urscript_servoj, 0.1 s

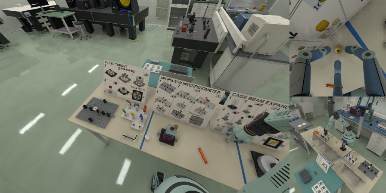R joints 30 36 110 5 29 128, 398 -241 29, 0 0 -100, -95 -30 0, 40, tips 0 -28 146, 24 14 147, -25 14 146. Torso joints 314. Base. Camera 41 235 699, 59 20 -78, 33 -95 0
servoj([0.5316, 0.6297, 1.9274, 0.0792, 0.5146, 2.2340])
rq_move(184)
set_thumb([0.000, -0.028, 0.146])
set_index([0.024, 0.014, 0.147])
set_middle([-0.025, 0.014, 0.146])
set_torso([0.314])
set_base([0.000, 0.000, 0.0000])

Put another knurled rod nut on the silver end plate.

servoj([0.5316, 0.6293, 1.9311, 0.0772, 0.5073, 2.2348])
set_thumb([0.000, -0.028, 0.147])
set_middle([-0.024, 0.014, 0.147])
set_base([0.000, 0.000, 0.0001])
